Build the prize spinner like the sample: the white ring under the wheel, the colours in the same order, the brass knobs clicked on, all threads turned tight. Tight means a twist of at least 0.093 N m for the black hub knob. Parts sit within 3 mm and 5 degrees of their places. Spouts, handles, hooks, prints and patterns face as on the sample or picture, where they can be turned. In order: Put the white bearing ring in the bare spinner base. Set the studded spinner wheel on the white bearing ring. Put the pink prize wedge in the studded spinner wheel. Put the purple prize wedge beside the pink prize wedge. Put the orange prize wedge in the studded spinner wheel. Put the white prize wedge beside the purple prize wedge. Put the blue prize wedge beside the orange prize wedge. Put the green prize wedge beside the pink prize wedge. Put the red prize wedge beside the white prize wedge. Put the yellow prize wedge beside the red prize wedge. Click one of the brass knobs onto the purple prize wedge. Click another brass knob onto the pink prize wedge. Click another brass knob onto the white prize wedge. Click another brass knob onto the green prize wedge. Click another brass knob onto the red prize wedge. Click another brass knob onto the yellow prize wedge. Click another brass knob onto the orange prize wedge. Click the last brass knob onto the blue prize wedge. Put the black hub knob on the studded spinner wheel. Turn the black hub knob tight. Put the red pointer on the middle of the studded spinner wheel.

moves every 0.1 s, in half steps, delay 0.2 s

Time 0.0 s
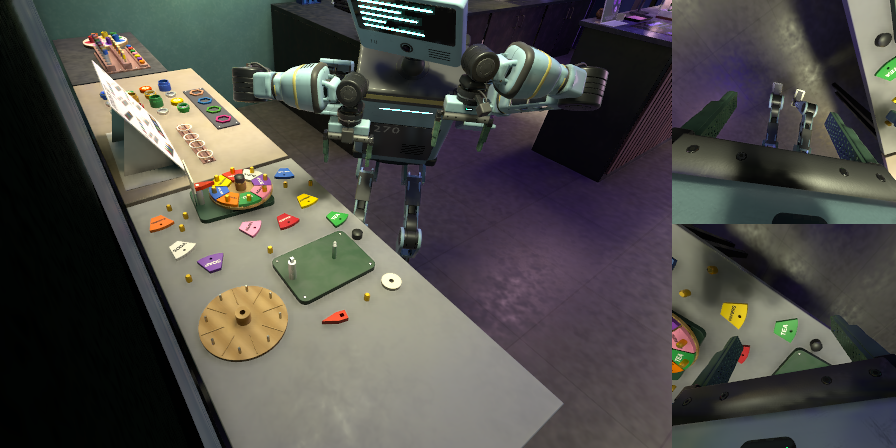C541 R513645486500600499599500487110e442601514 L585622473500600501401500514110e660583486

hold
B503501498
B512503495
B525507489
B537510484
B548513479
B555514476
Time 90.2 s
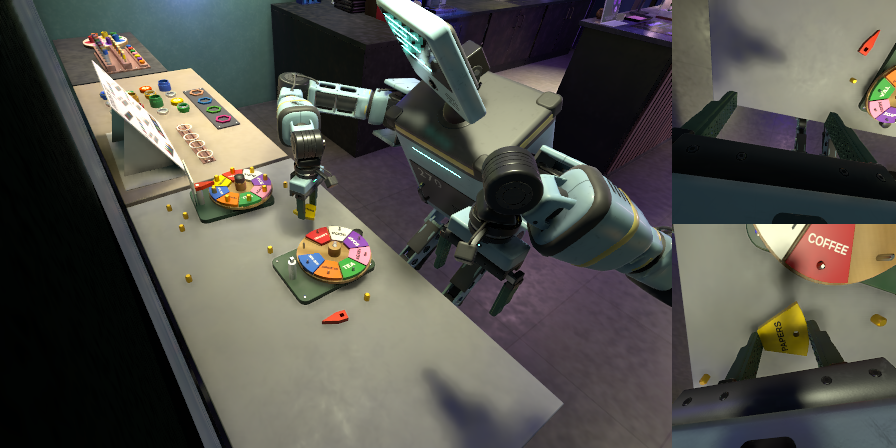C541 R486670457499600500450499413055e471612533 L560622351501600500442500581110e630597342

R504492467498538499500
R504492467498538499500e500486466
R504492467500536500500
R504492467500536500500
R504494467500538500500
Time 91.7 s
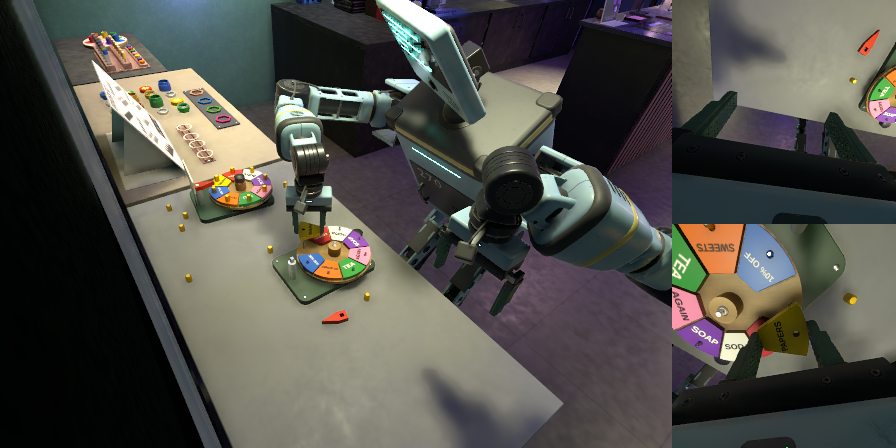C541 R489666431499600499400499501055e473608507 L560622351501600500442500581110e630597342

R503514482500520500500
R501518485
R500514494
R501506498500500500500
hold
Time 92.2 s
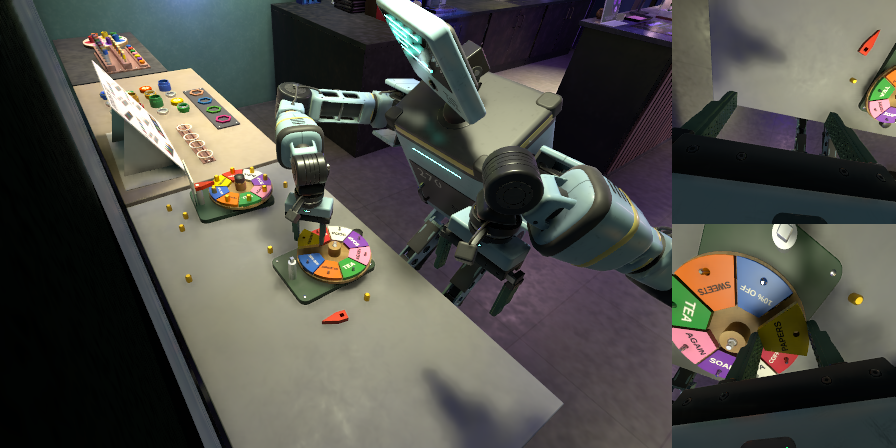C541 R489669426499600499401499516055e474609503 L560622351501600500442500581110e630597342

hold
R500504500
R500510500
R500512500
R500514500
R500516500
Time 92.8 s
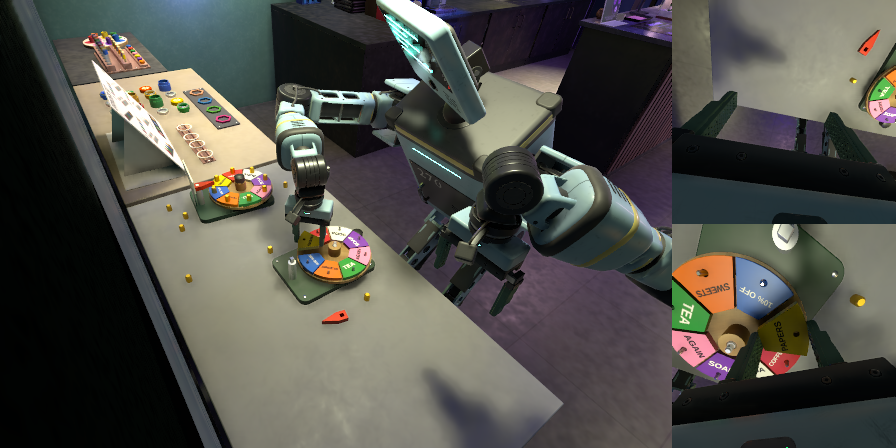C541 R489670426499600499401500517055e474610502 L560622351501600500442500581110e630597342

R500518500
R500516500
R500512500
R500508500
hold
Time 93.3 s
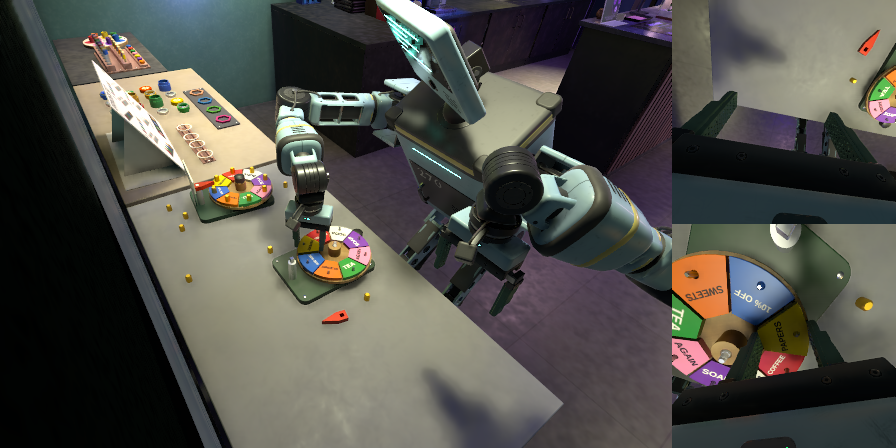C541 R489675426499600499401499517055e473612502 L560622351501600500442500581110e630597342

hold
R500500500500500500510
R500500500500500500509
hold
hold
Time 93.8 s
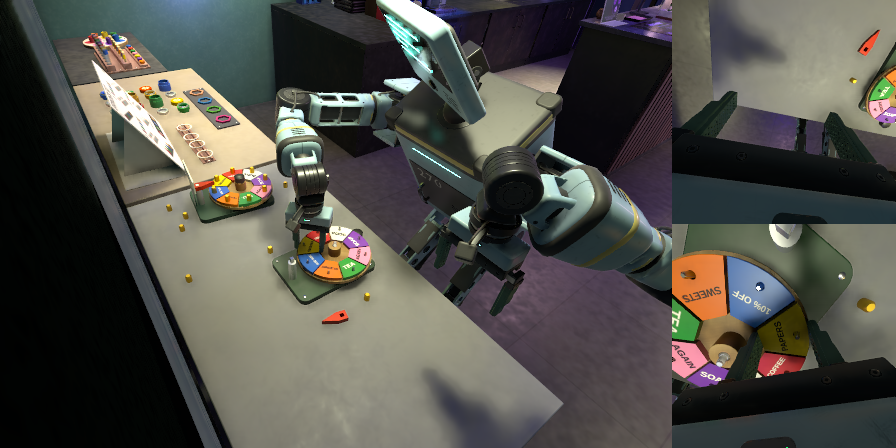C541 R489675426499600499401500517065e473612502 L560622351501600500442500581110e630597342

R500494500
R500482500
R500464506
R499448521
R497456548500500500462
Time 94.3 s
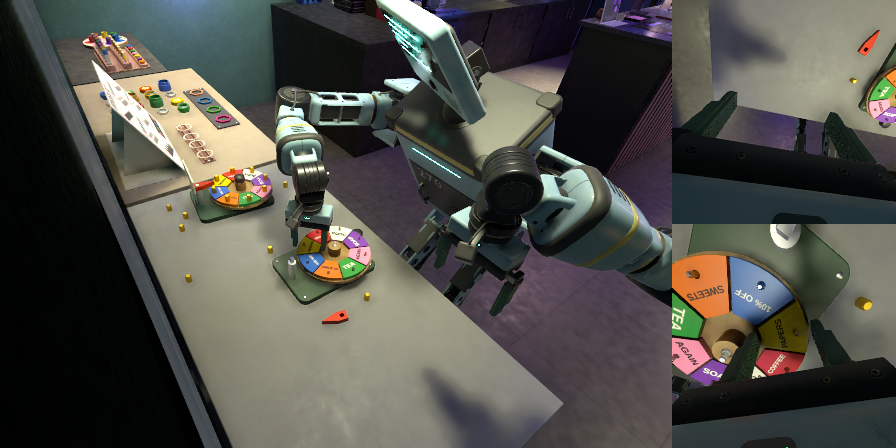C541 R489671427499600499401500517064e473611503 L560622351501600501442500581110e630597342

R496484580
R494506602e487496598
R494514609
R495514609
R495514609503498499500
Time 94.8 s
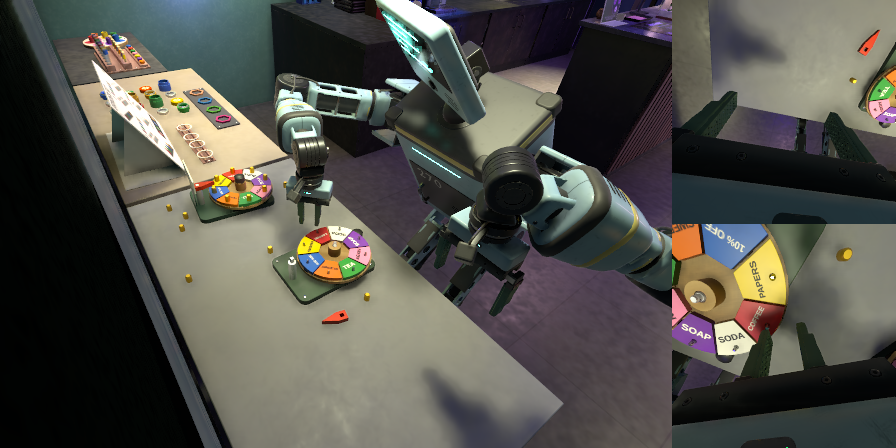C541 R488667448499600499401499517026e471608524 L559622351501600501442500581110e630597342

R495514609
R494516609
R494516609e533514613
R497514606
R496514607
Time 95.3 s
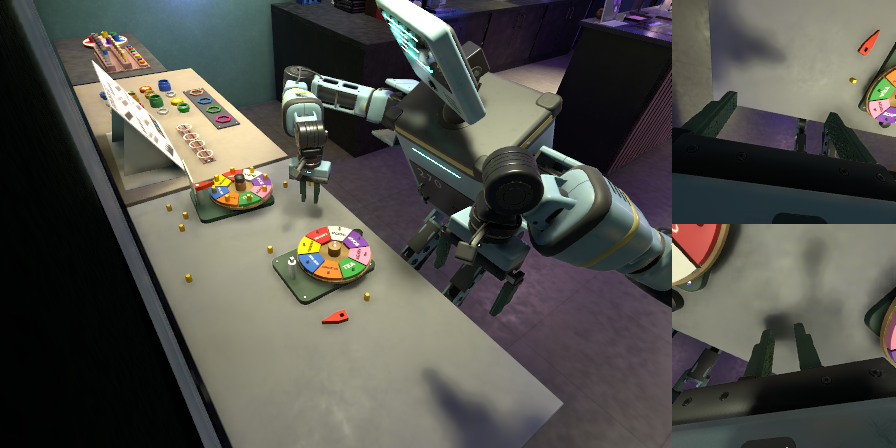C541 R486671478499600499401499516026e475613555 L560622351501600501442500581110e630597342

R494514609
R494514602
R495512594
R497510576
R498506551
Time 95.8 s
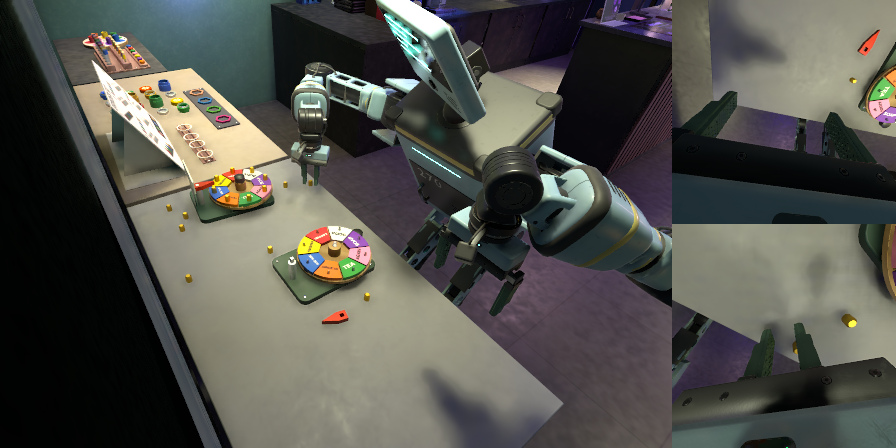C541 R485675506499600500401499516026e493619583 L560622351501600501442500581110e630597342

R498504527
hold
hold
hold
R498506499
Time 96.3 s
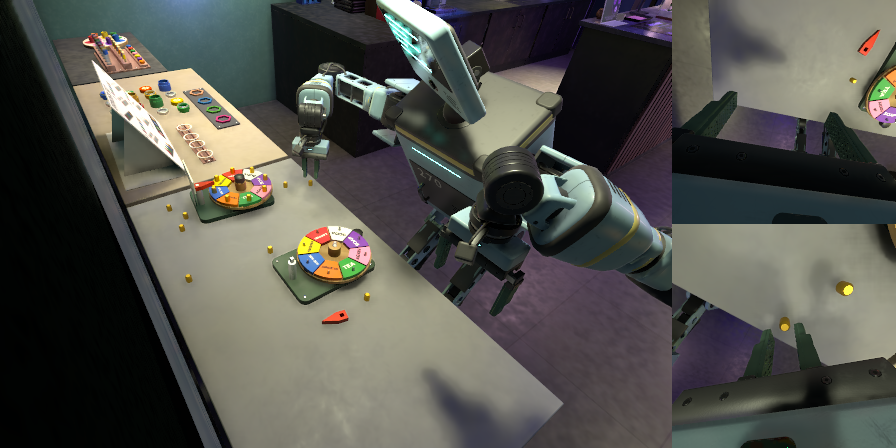C541 R485676513499600500401499516026e500621589 L560622351501600501442500581110e630597342

R498514499
R498524499
R500530500
R500526500
R500518500499500502480
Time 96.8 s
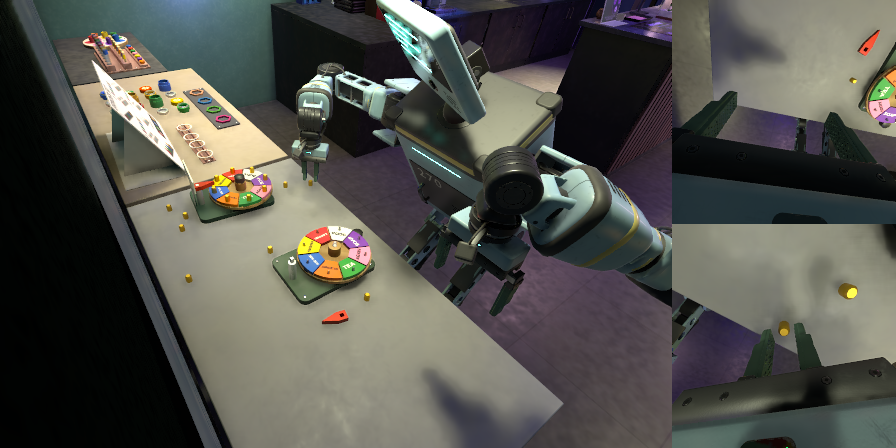C541 R484681513499600500401499516026e499621589 L560622351501600500442500581110e630597342

R500510500
hold
R500502500
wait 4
R501492498
R504480491
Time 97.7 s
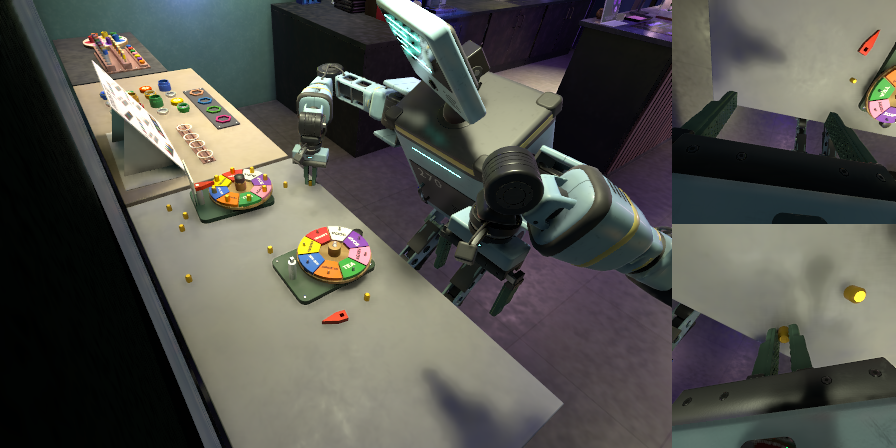C541 R484683513498600500401498516014e499622589 L560622351501600500442500581110e630597342

R513472466
R524470443
R531476422e433476428 Le500500500
R535482411
R538484405
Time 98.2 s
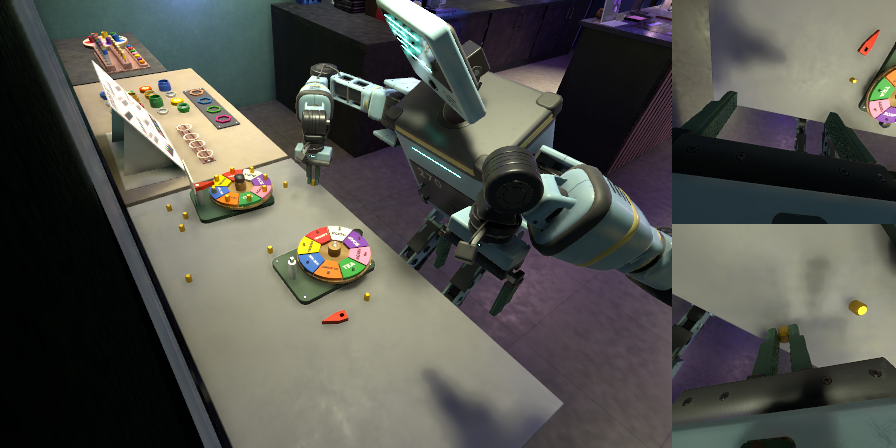C541 R489677502499600500401499516014e490619579 L560622351501600500442500581110e630597342

R541486407
R543486407e447476384
R543484407e460472385
R543484407e469472382
R547486409
